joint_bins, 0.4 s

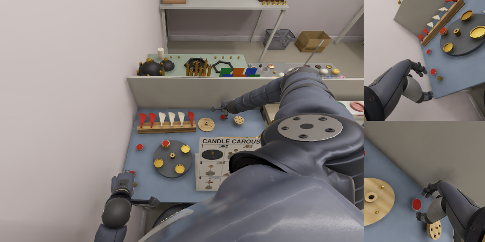R joints 51 65 -113 68 13 -27 111, 427 -596 810, -8 -11 -99, 82 -57 0, 50, tips 15 14 125, 24 79 126, 6 79 126, -10 40 66, -22 39 60. L joints -13 14 -42 120 -19 -68 14, 341 55 905, 11 19 -98, -88 47 0, 52, tips 15 -13 125, 24 -80 126, 6 -80 125, -10 -41 66, -21 -39 59. Torso joints 875. Base. Head -35 55. Camera 109 -42 1575, 46 -33 -82, -58 -81 0

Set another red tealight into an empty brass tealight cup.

116 110 126 102 117 137 148 133 128 128 128 128 128 128 128 128 128 128 128 128 128 128 128 128 128 128 128 128 128 128 139 128 128 128 128 128 128 128 128 128 128 128 128 128 128 128 128 128 128 128 128 128
